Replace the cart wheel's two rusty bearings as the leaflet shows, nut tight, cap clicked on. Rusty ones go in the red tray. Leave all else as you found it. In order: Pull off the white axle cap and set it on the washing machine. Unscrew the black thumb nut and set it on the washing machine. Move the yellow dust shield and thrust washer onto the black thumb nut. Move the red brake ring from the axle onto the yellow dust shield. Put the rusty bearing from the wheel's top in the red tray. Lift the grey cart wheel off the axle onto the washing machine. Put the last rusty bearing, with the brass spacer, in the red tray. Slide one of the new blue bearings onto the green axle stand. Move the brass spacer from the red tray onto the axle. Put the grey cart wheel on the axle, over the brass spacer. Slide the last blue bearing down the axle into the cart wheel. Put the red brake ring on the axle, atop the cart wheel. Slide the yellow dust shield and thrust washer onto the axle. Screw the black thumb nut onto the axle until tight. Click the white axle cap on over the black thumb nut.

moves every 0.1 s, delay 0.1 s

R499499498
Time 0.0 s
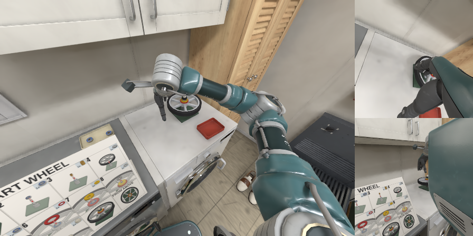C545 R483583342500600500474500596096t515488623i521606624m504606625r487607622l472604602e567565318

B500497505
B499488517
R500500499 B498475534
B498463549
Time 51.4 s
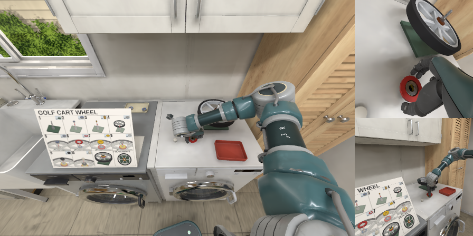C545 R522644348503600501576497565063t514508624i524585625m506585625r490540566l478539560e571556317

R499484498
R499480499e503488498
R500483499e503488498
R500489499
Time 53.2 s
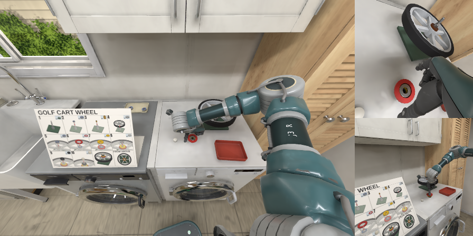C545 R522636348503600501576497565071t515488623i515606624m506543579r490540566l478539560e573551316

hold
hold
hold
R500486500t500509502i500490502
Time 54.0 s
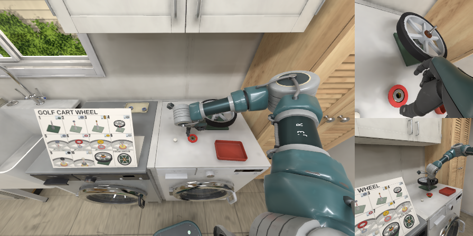C545 R524626350502600502576497565047t515503624i515587623m506543574r490540566l478539560e576547314

R519482517501500501500t501511484i501490486
R521485519502500502500t501510487i501492492
R521486520t500507492i500497498
R521487520502500501500i500497500
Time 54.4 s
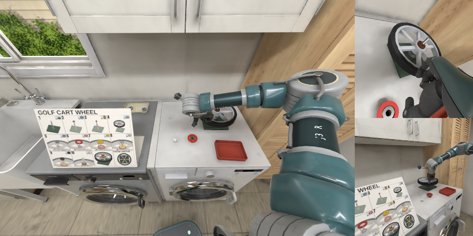C545 R532619358500600504576498565028t516516608i516575608m506543574r490540566l478539560e583544309

R521487519502500501500i500499500
R521487520502500502500t500503500i500497499m500500499r500500499l501501499
R522487520502500502500t500501500i500499500m500501500r500501500l501500500
R522487520i500498500r500501500
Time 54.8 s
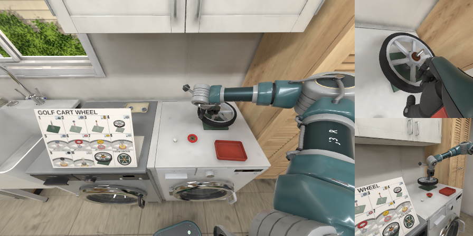C545 R541614366498600506576498565023t516520606i517573607m506543574r490540566l479539559e589543305

R521486519502500501500t501500500i500501500m500500501r500500501
R521486519502500502500i500501500e509498492
R521487519502500502500t500501500e507496493
R521487520e506498494
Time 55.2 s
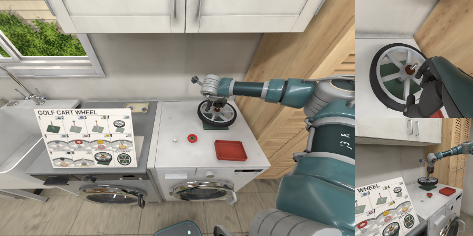C545 R550609375495600507576499565023t517520606i517573607m506544575r490540567l479539560e594543301

R521487520502500501500e506502495
R521489520502500502500e505502496
R521493519502500502500e504502497
R517502514502500501500e502504499
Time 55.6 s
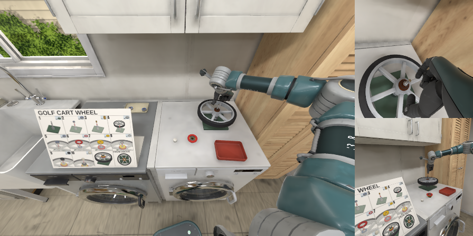C545 R558605384493599509576500565022t516521606i517573607m506544575r490540567l479539560e596543299

R511512509e500506501
R505519504e498506503
R501521501
R499523499
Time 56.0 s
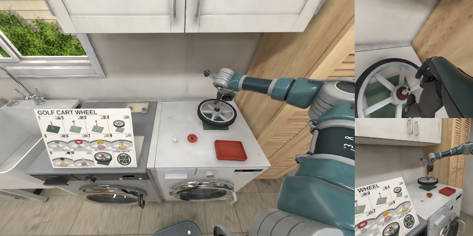C545 R563610387492599510576499565022t516521606i517573607m506544575r490540567l479539560e596544299

R499523498
R499523498
R500522498
R500522499
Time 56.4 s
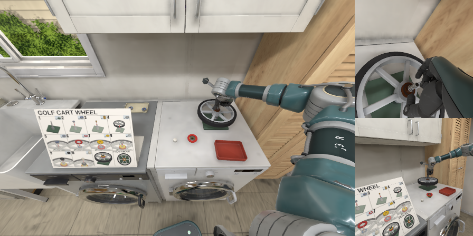C545 R563620387492599511576499565022t516521606i517573607m506544575r490540567l479539560e595547301

R500519499
R499512499
hold
hold
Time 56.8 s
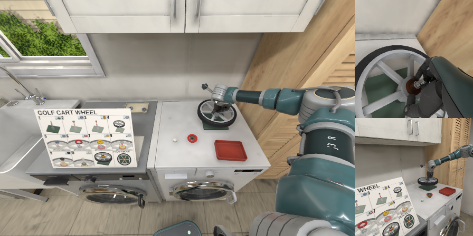C545 R563626388492599511576499565022t516521606i517573607m506544575r490540567l479539560e594550302

hold
Rt501505500i501495500
hold
Ri501495500
Rt500499500i500499499r500500499
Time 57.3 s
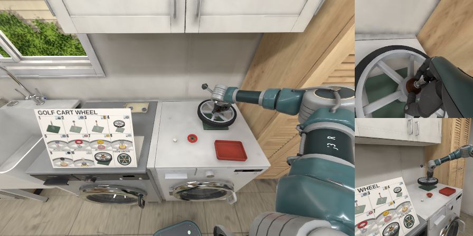C545 R563626388492599511576499565018t517524606i517570608m506544575r490540567l479539560e594550302

Rt500502499i500496498m500500498r500500498l500501498
Rt500506498i501493497m500500497r500500497l500500497
R499494498t500508498i501492497m500500497r500500497
R499483498t501509498i502491497m500500497r500500497l501500497
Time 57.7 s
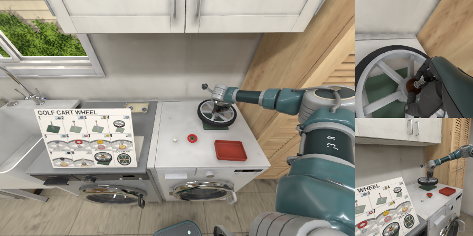C545 R563626388492599511576499565017t517524606i517569607m506544572r490540564l479539557e594550302

R499473499m500500497r500500497
R499469499m500500497r500500497l501501498
R499469499t501509497i501490497m500500497r500500497l500500498
R499469498
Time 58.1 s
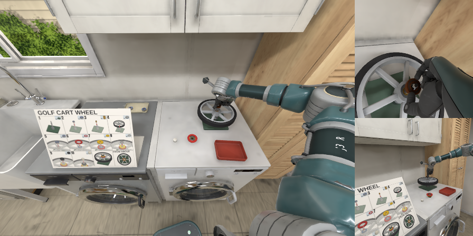C545 R563616387492599511576499565017t517524607i518569607m506544569r490540561l479540555e595547301

R499469497m500500497r500501497l500500498
R500469496e503489495
R501477488500505500500m500500497l500501498
R502488475500513500500
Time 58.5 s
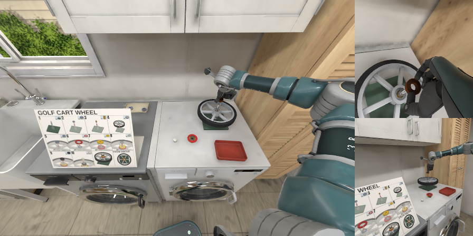C545 R563604387492599511576499565017t517524607i517568608m506544565r490541558l479540552e597544299

R504502460500520500500t500510496m500501498r499501499l500501499
R506513450500526500500
R507521443500529500500
R507525440500531500500r500502499l500501500
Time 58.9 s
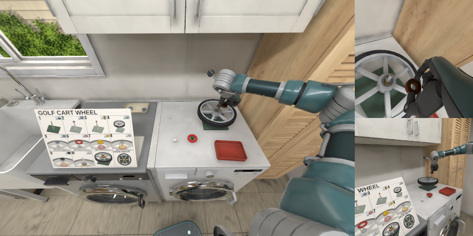C545 R565606371495599513592499539017t517524607i517569608m506545563r490542557l478541551e600544295

R508525439500531500500e509508491
R508525439500531500500
R507524439500531500500
R507525440499531500500
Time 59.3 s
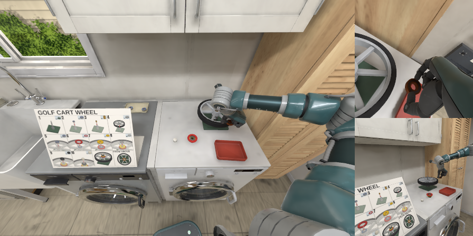C545 R568616347501599515600499498017t517524607i517569608m506545563r490543556l478542551e604547291

R506527447499529500500
R505529458499524500500
R503531471499516500500
R502532482499508500500e499507502
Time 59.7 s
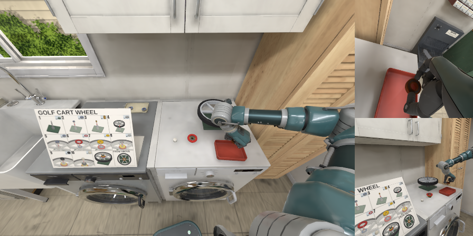C545 R571627328506599514593499462017t517524607i517569608m506545563r490543556l478542551e607553289

R501531490e498506504
R500528495e496505506
R500521497
hold
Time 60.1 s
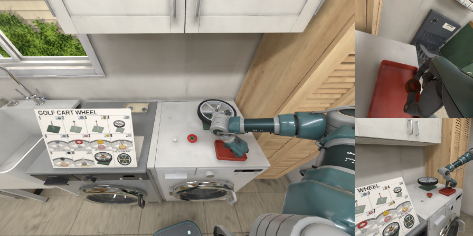C545 R572640324507599513591499458017t517524607i517569608m506545563r490543556l478542551e605556291

hold
R499499499
hold
R498504499
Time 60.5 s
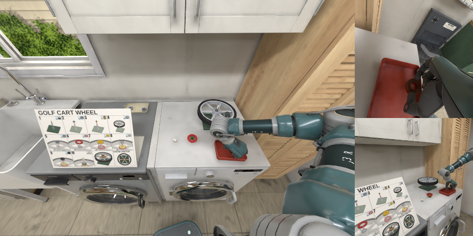C545 R572641324507599513591499458017t517524607i517569608m506545563r490543556l478542551e605556291

R497512500
R497519500
R498522499
R499516498
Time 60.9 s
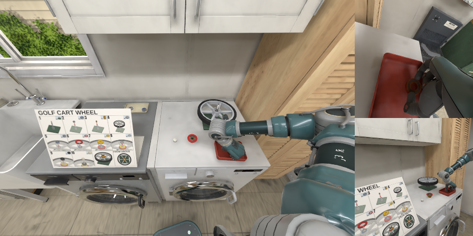C545 R571647325507599513591499458017t517524607i517569608m506545563r490543556l478542551e603558294

R500508498
hold
hold
hold
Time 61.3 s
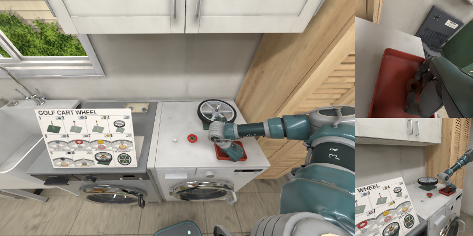C545 R571650325507599513591499458017t517524607i517569608m506545563r490543556l478542551e602559295

Rt500505498i501495498
R499499500t499500500i500499500
Rt500499500i500501500
Rt500498500i500502500
Rt500497500i500503500
Rt500496500i500503500
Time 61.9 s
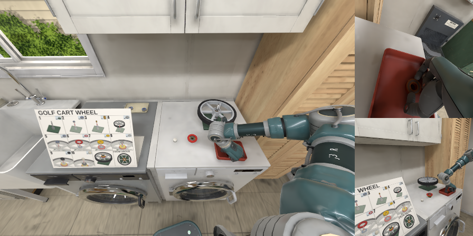C545 R571650325507599513591499458019t517523607i517570608m506545563r490543556l478542551e602559295

Rt500498500
hold
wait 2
R499492499
R499478498
